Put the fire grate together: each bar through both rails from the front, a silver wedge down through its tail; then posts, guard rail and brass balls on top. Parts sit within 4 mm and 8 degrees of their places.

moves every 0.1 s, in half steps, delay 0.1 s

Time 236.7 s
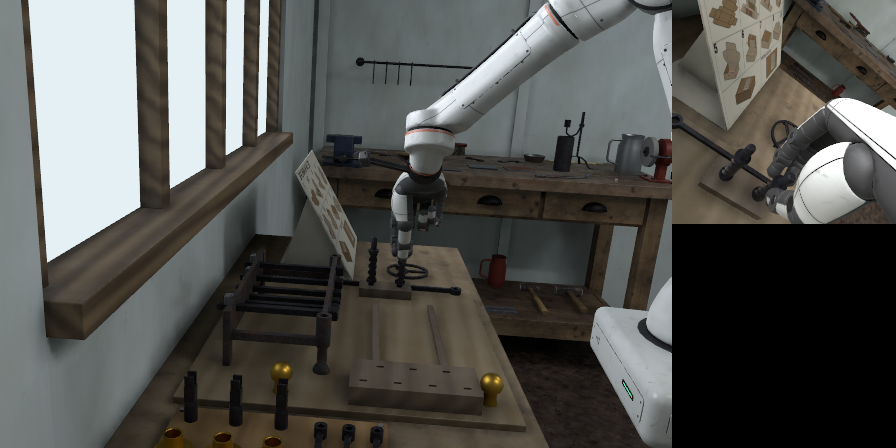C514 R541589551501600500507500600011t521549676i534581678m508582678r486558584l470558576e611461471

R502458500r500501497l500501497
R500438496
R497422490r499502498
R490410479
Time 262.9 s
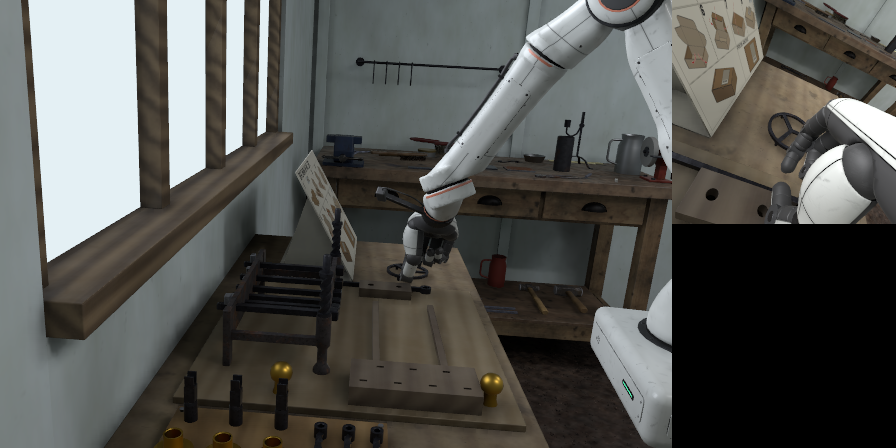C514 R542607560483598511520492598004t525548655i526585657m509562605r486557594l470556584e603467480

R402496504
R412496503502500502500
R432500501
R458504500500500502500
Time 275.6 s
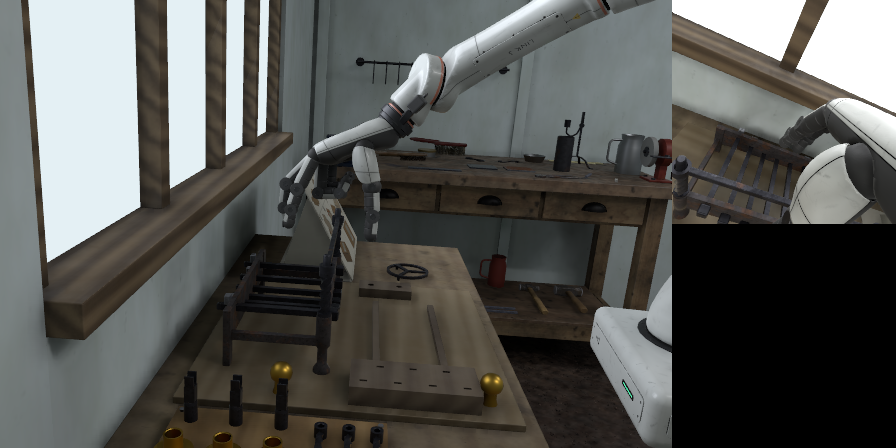C514 R501561496491598481402494520117t521499677i533635679m509638678r486557594l470555585e622457462

R481474436506506495500t500511500i500490500m500488500
R481478434506506495500t500513500i500489500m500488500
R481482432506506497500t500512500i500489500m500488500
R481488432504506498500t500510500i500490500m500488500
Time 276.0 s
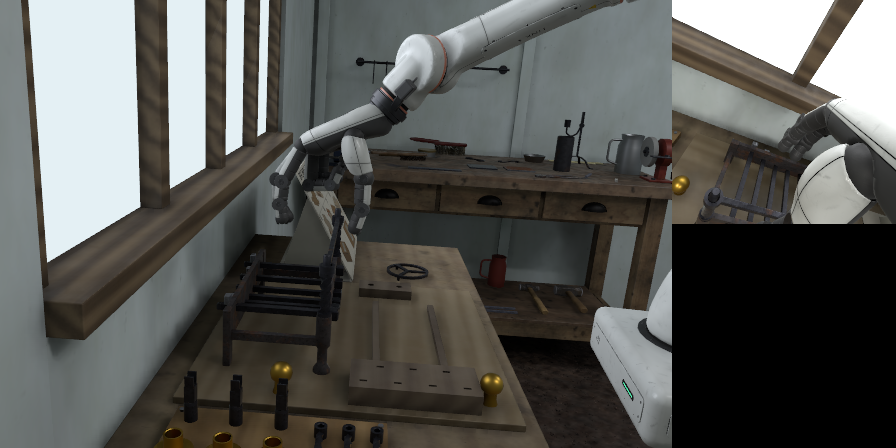C514 R497556482493599487403497525091t521512677i533625678m509623678r486557594l470555585e625456457

R479494432504506498500t500509500i500489500m500488500
R479506434504506498500t500509500i500489500m500488500
R481516434504508496500t500509500i500488500m500488500
R483528437506508495500t500509500i500487500m500488500
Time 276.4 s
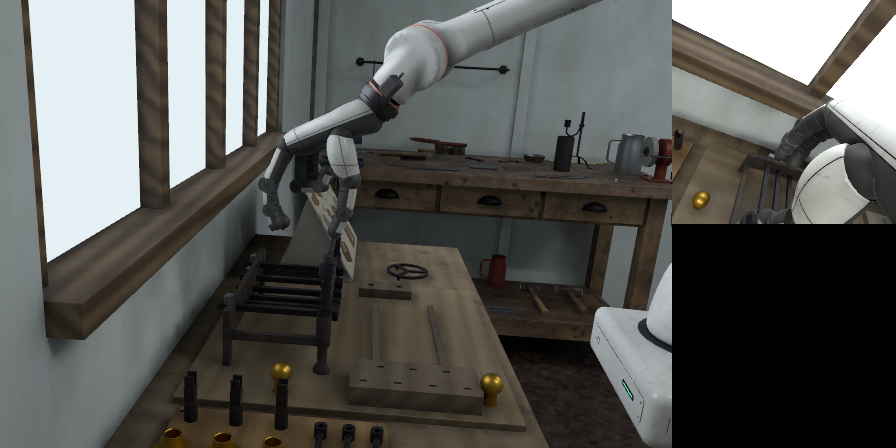C514 R492555468495599491404497529063t521524677i533611678m509607678r486557594l470555585e624456454

R484536443506506497500t500509500i500488500m500495500
R487546451504506498500t500508500i500494500m500496500
R488554459504506498500t500503500i500496500m500498500
R491560469506506497500t500499500m500499500
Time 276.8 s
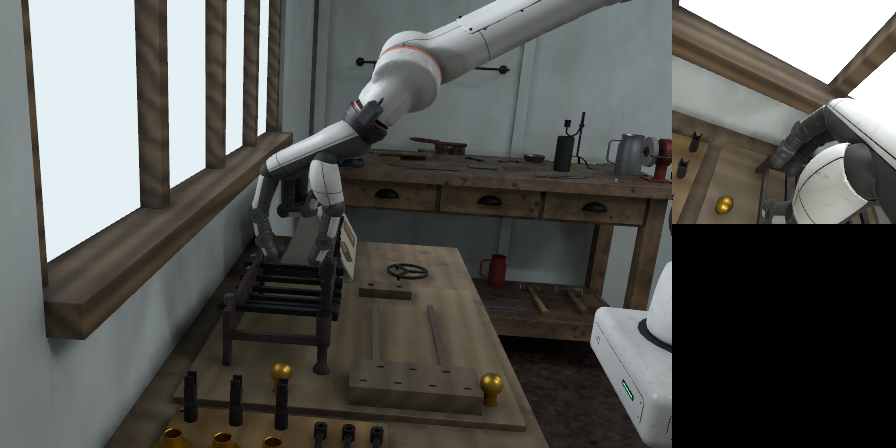C514 R488563456498600496406499535040t521535677i533596678m509597678r486557594l470555585e617457452

R493564475506506497500t500504499i500496499m500497499r500500499l500501499
R496564480504506498500t500502500i501500500m500499500r499500500l500501500
R499566486504506498500
R499566490506506497500i500501500r500500501l500500501
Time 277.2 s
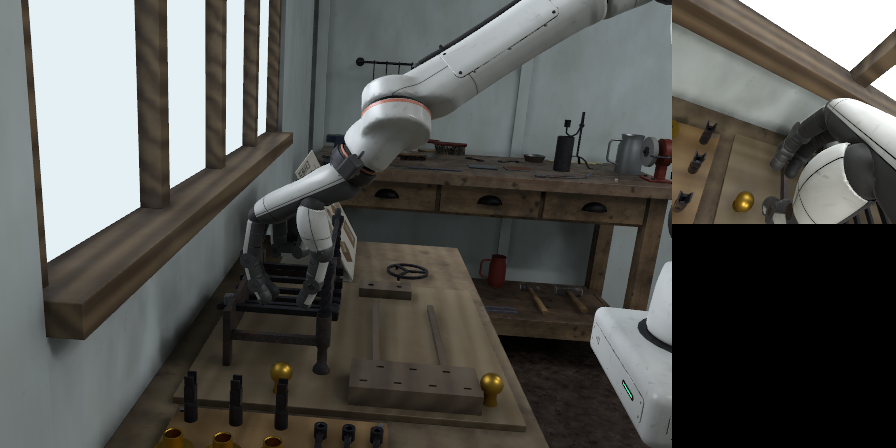C514 R486578450500600500408500539034t521538676i533593678m509594678r486557593l470556584e607460449

R499566492506508497500
R501556494504506500500
R502540498502504500500
R502520500502502500500
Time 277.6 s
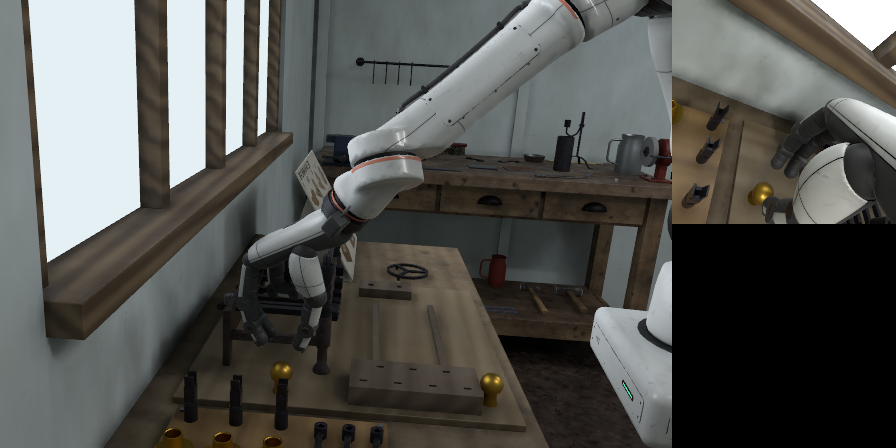C514 R486592448502600504410501544035t521538677i534594678m509594678r486557594l469556585e598464447

R502504502
R502498502
hold
hold
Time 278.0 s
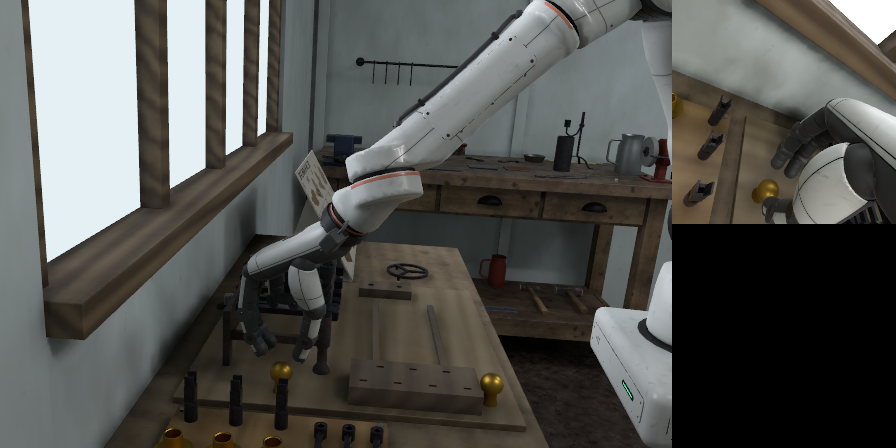C514 R486595448503600504410500544035t521538677i533594678m509594678r486557594l469556585e596466446

hold
hold
R502496504
hold
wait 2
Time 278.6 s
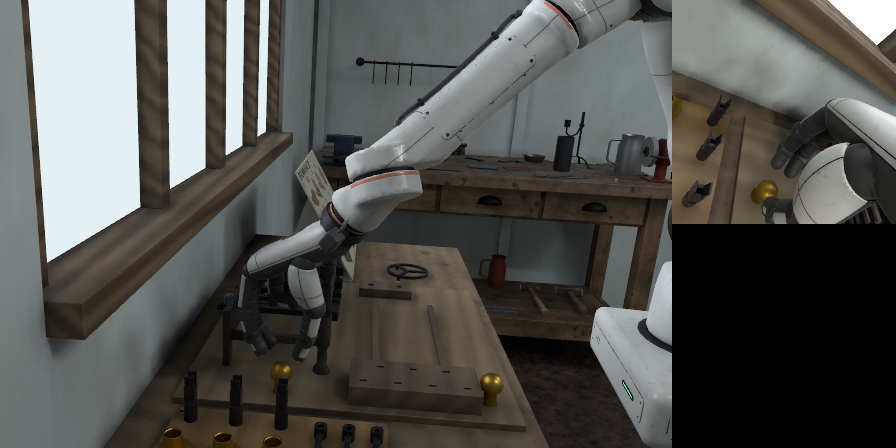C514 R486594448503600504410500544035t521538677i533594678m509594678r486557594l469556585e596466446

R504512502
R504526504
R505534506
R503530506
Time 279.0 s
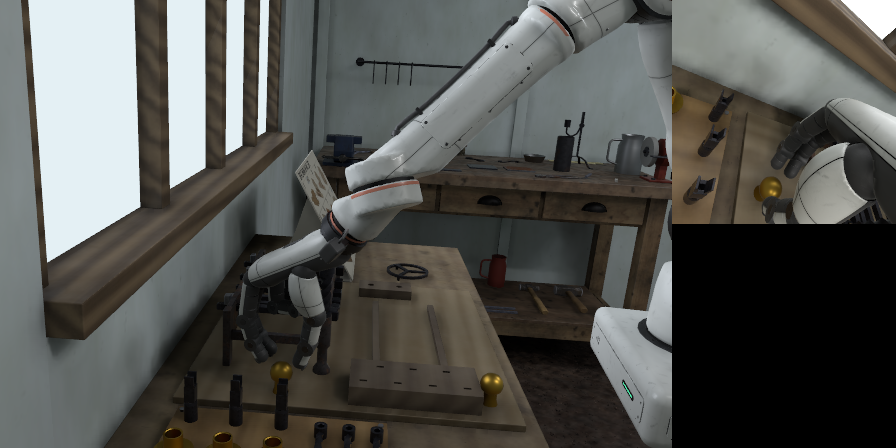C514 R486598449503600505410500544035t521538677i533594678m509594678r486557594l469556585e595466446

R505528506
R502522504
R502512502
R502502502
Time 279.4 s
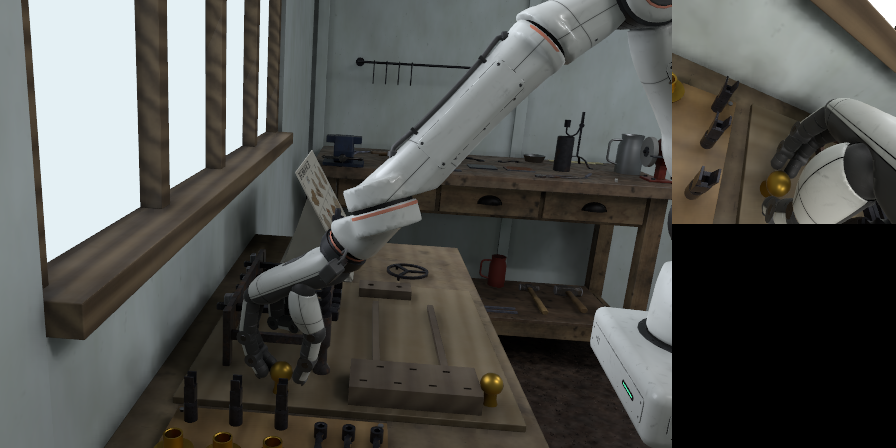C514 R486604449503600504410501544035t521538677i533594678m509594678r486557594l469556585e591469446

hold
R502498502t500504500i500498500m500497500
Rt500506500i500495500m500495500
Rm500495500
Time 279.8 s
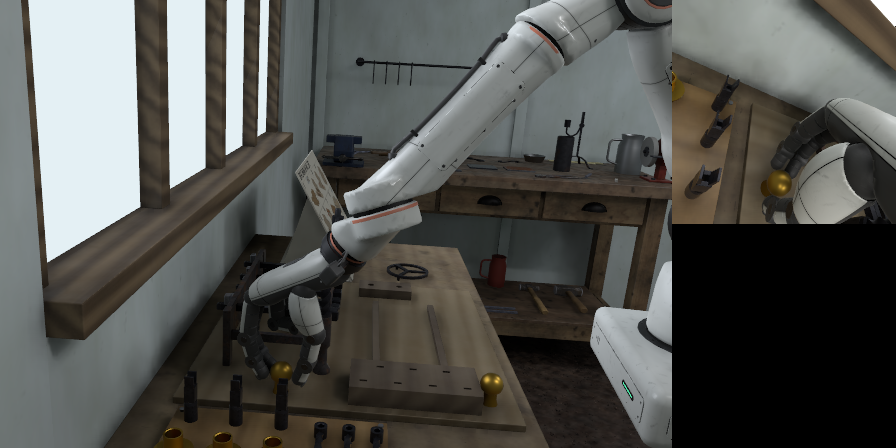C514 R486605450503600504410500544032t521540677i533593678m509593678r486557594l469556585e591469446

Rt500505500i500495500m500494500
Rt500503499i500499500m500498499
Rt501511497i499496499m500495498r500501497l501500497
Rt501519494i499493497m500492496r500500496l501501496
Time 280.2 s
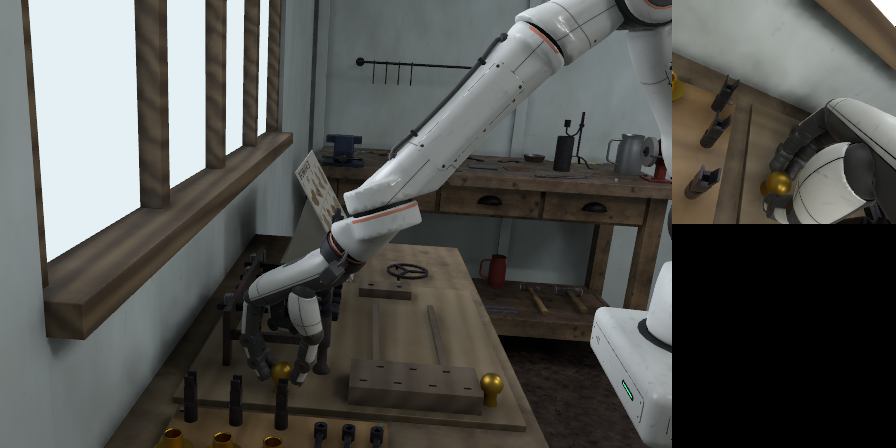C514 R486605450503600505410500544026t522542677i534590678m509590678r486557594l469556585e591469446

Rt501520494i499491497m499491496r500500496
Rt501520494i499490497m499490496r500500496l501501496
Rr500500496
Rr500501496l501501497
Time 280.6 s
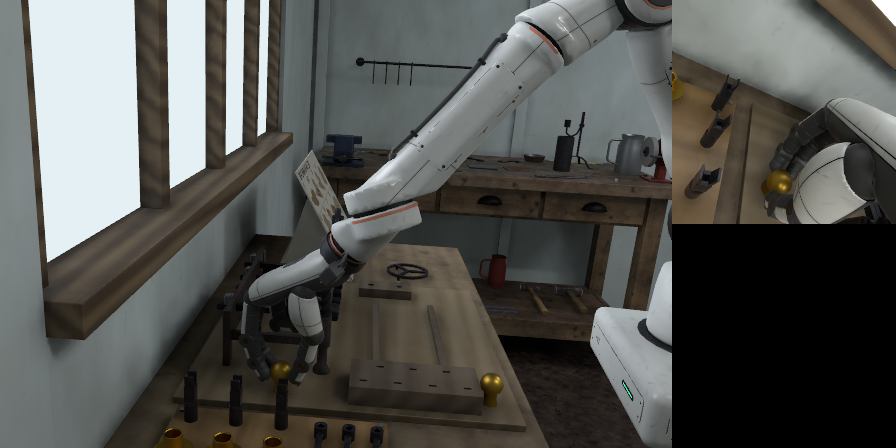C514 R486605450503600505410500544023t521544676i534589678m508589678r486557588l470557579e591469446

Rr500501496l500501497
hold
R502494502r500501496l500501497
R502478502
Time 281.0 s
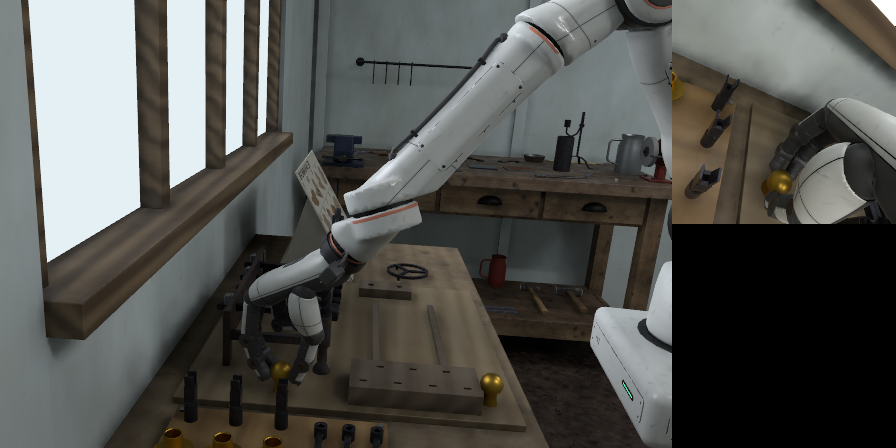C514 R486605450503600505410500544023t521544676i534589678m508589678r486558584l470558576e591469446

R502456502r499501497l500501497
R502430502
R502410502r499502498
R505400506
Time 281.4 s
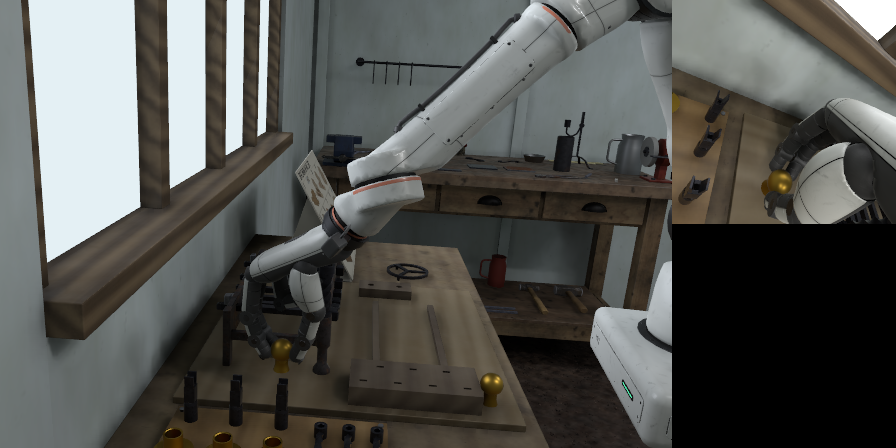C514 R486594450502600505410500544023t521544676i534589678m508589678r486559581l469559573e596466447

R507398507
R509398509
R511396513
R518396518
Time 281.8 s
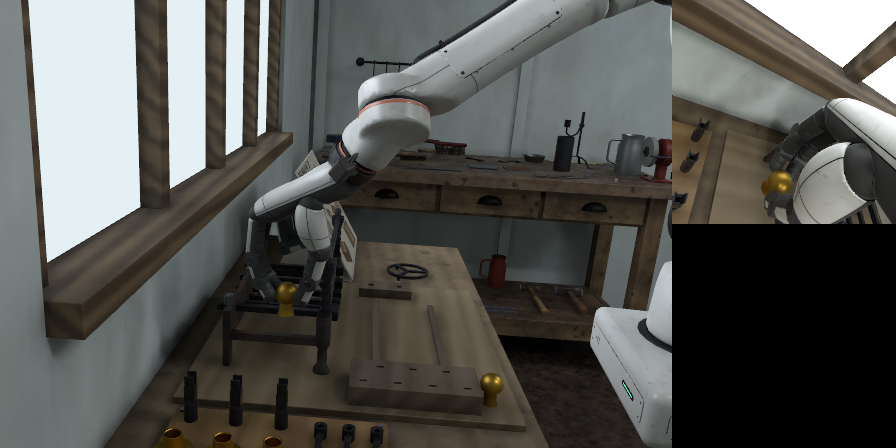C514 R487572451502600504410500544023t521544676i534589678m508589678r486560580l469559573e608460448

R523400524
R527410529
R532426535
R534450539
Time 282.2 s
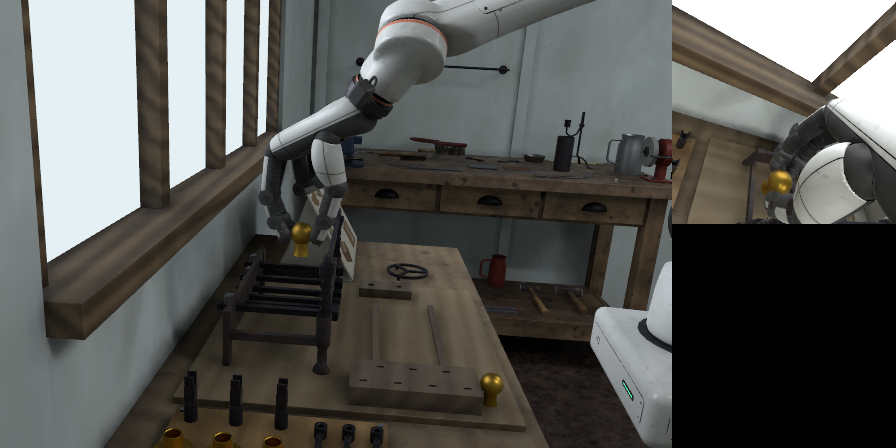C514 R492552456502600504410500544023t521544676i534589678m508589678r486560580l469559573e620456451

R534476539500500498500
R534506537
R529524529
R518536518
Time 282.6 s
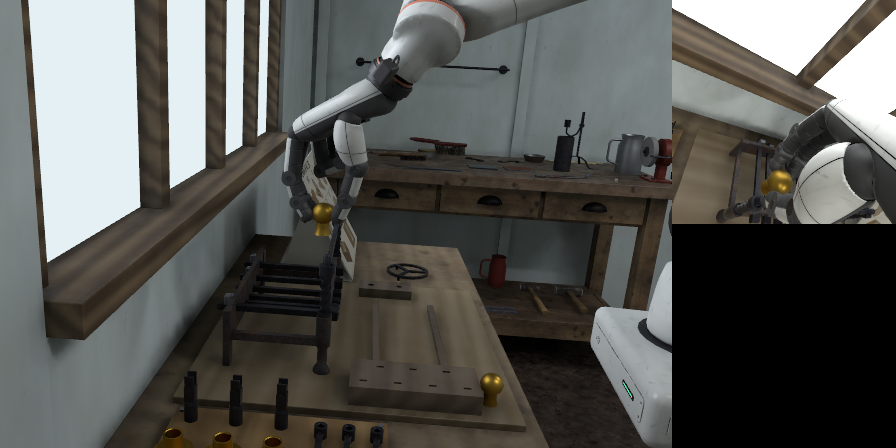C514 R499549464503600504410501544023t521544676i534589678m508589678r486560580l469559573e628455452

R509534511
R505522506
hold
hold
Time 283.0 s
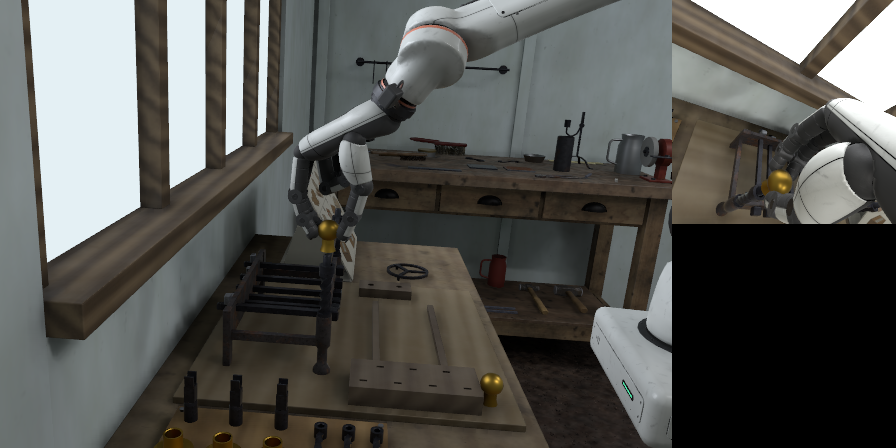C514 R501555466503600504410501544023t521544676i534589678m508589678r486560580l469559573e628455452

hold
R502500500
R502504500
R502508500
R502508502
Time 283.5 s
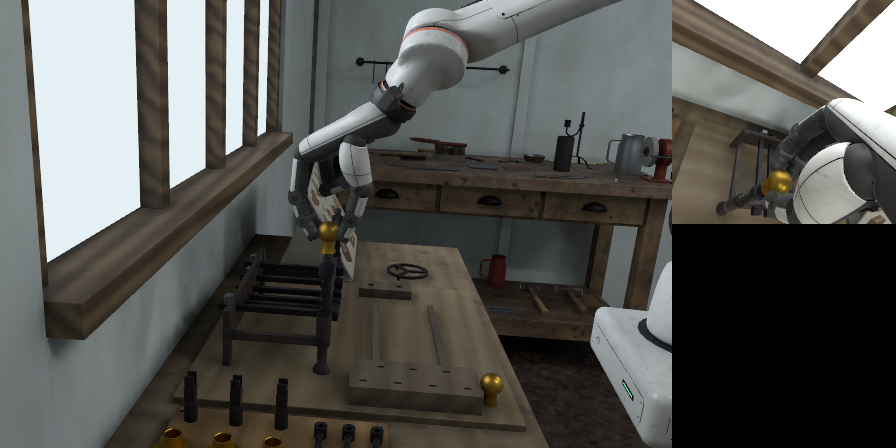C514 R501556466503600504410501544023t521544676i534589678m508589678r486560580l469559573e628455452

R502508502
R502508502
R502508500
R502508500
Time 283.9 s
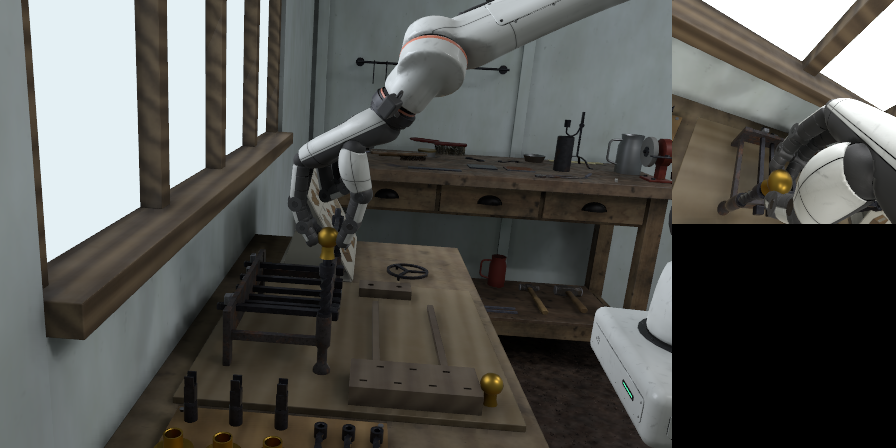C514 R501558466503600504410501544023t521544676i534589678m508589678r486560580l469559573e627455452

R502508502
R502508502498500502500
R502504502t501510498i499495499m500495498
R502500500500500500500t501500500i500499500m500499500
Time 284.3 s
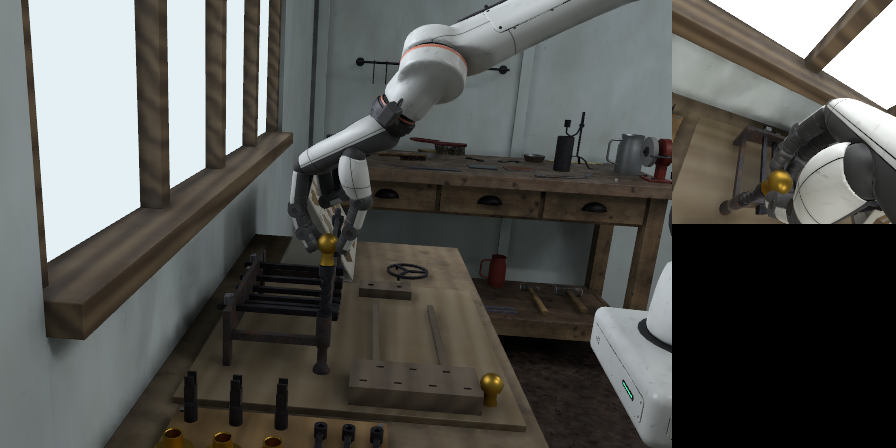C514 R501561466503600503410501544023t521544676i534589678m508589678r486560580l469559573e626455452

Rt500499500i500501500m500501500
Rt500499500i500502500m500502500
R502498502t500499500i500502500m500503500
Rt500498500i500503500m500503500
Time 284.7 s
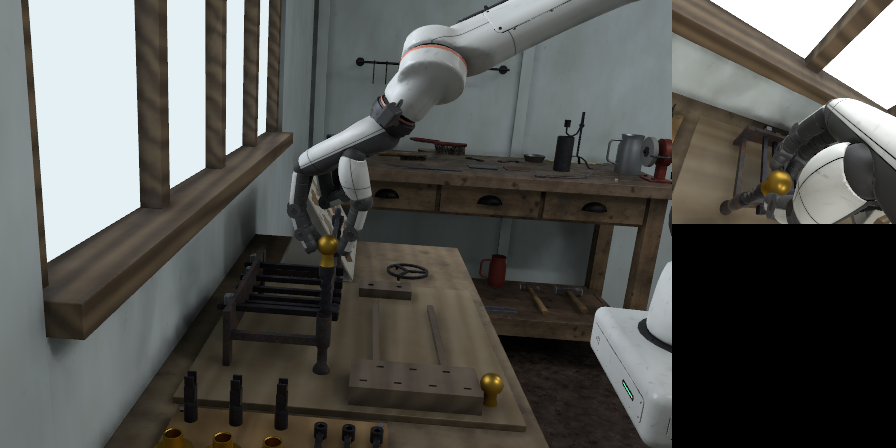C514 R501561466503600504410501544028t522542677i534591678m508591678r486560580l469559573e626455452

Rt500497500i500503500m500503500
Rr500499502l500499502
Rt500498500r501496504l500500504
Ri499501500r501498508l500499505
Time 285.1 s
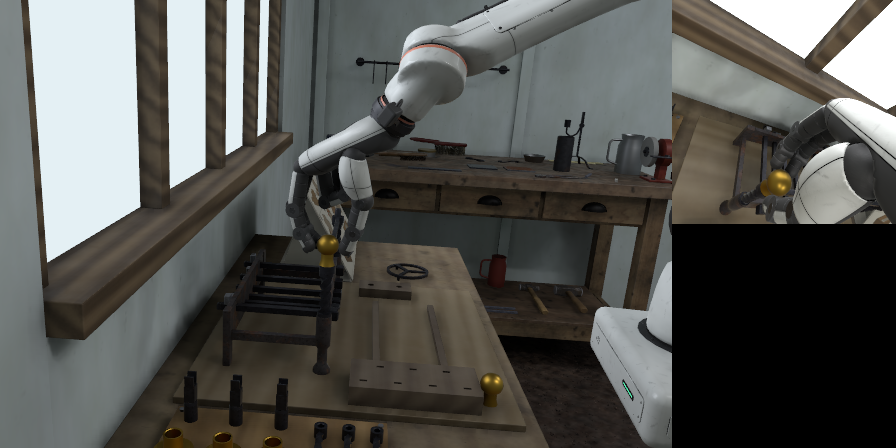C514 R501561466503600504410501544034t521539677i534594678m508595678r486559581l469559574e626455452

Rl501496506
Rr500500504l501496505
Rr499500503l501498504
Rr499500503
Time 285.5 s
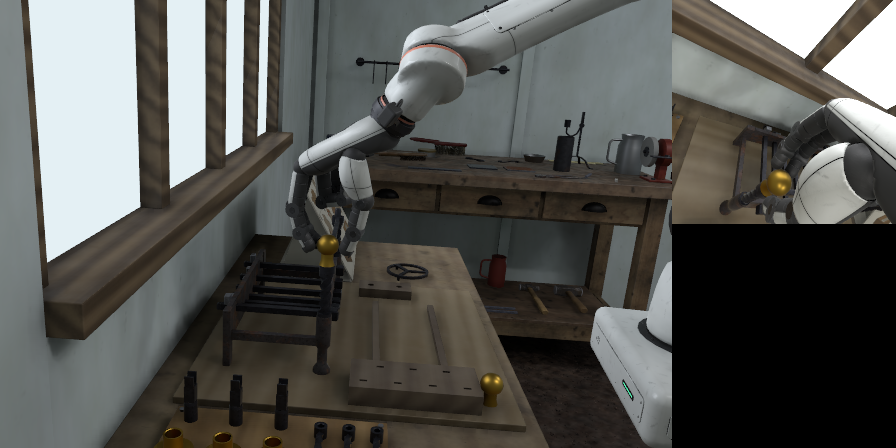C514 R501561466503600504410501544035t521538677i533595678m508595678r487557589l469555581e626455452

Rr500500503l501500503
R502488500r500500503
R502470502r500500503
R502458502500504500500
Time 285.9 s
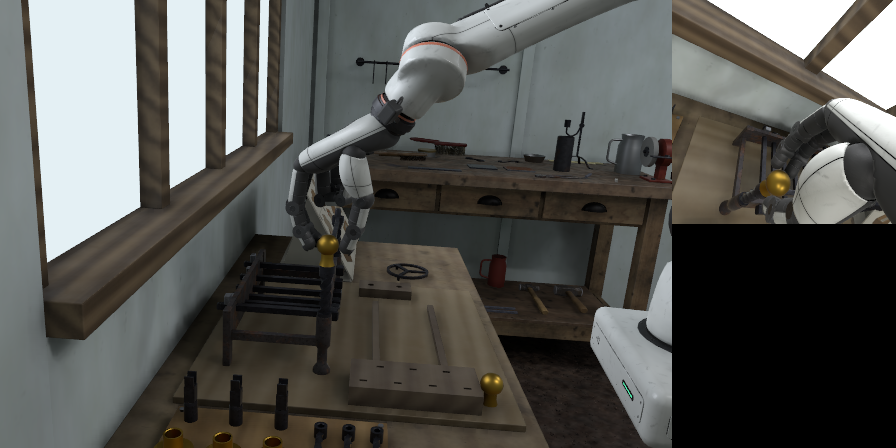C514 R501559466503600504410501544035t521538677i533595678m508595678r486557593l470555584e627455452

R504458500498508498500
R514466497498514496500
R527474493497520494500
R543490489495524492500
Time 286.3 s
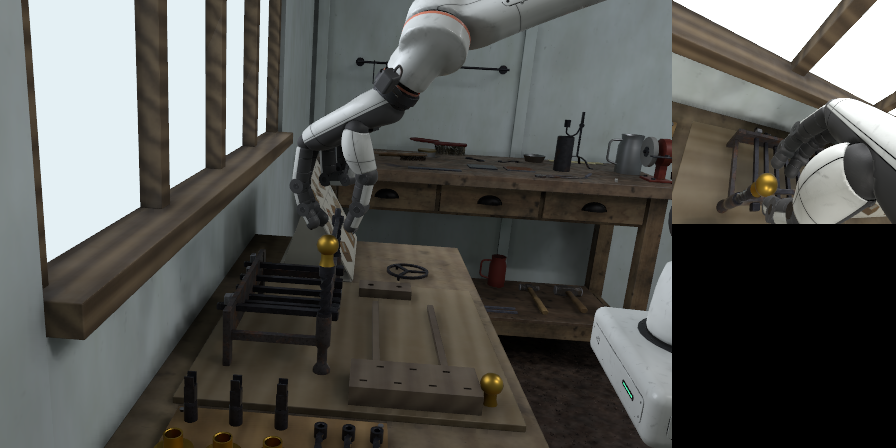C514 R503551465504600502414503552035t521538677i533595678m508595678r486557594l470555584e630455452

R557510486495530492500
R563526485495534490500
R563532483495534490500
R561538486495534488500
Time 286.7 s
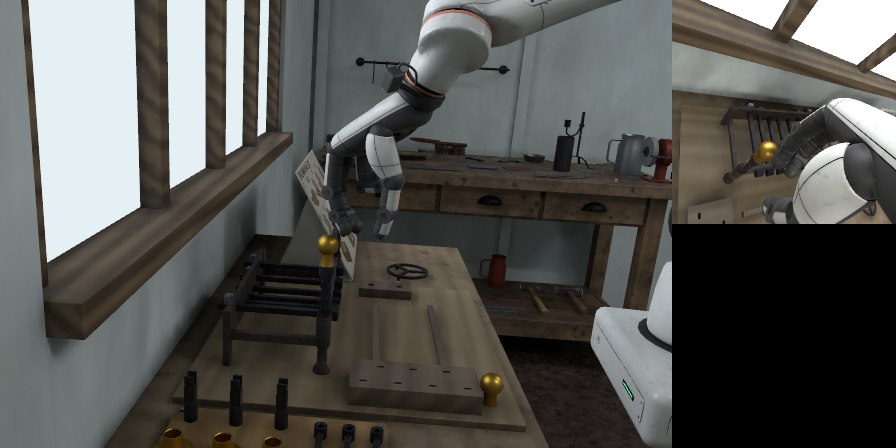C514 R515554462509600496429509570035t521538677i533595678m508595678r486557594l470555584e634454452

R561540486495536488500
R559544486495536488500
R557544486493534491500
R557546486493534489500
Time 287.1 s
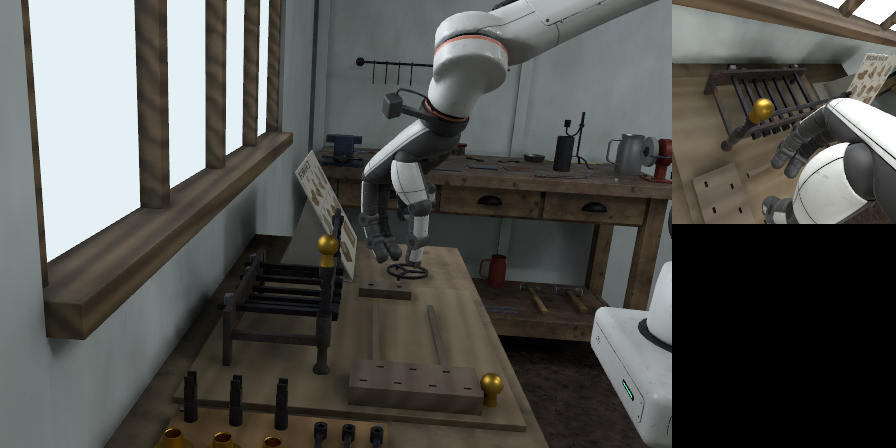C514 R528562458514599489451516586035t521538677i533595678m508595678r486557594l470555584e635454452

R557546486495536488500
R555548486495534488500
R557548488493534491500
R555546488493534491500
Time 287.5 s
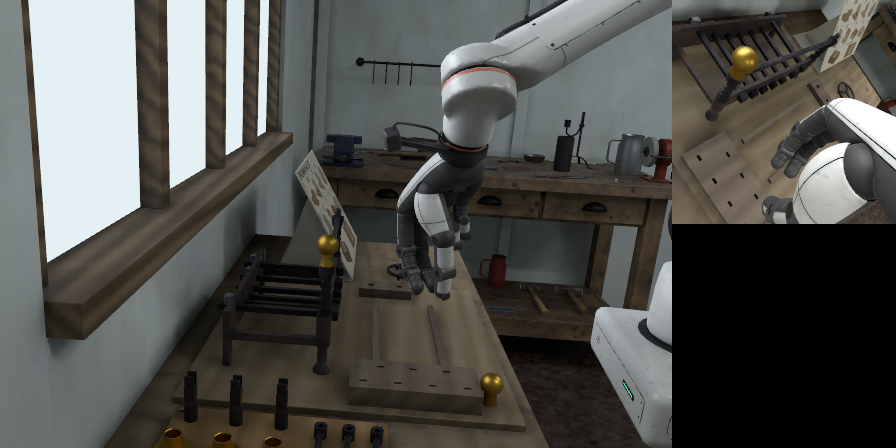C514 R540572455516597481476522595035t521538677i533595678m508595678r486557594l470555584e633454451

R555546488495534488500
R555548486495534488500
R555550486493536491500
R555548488493536491500
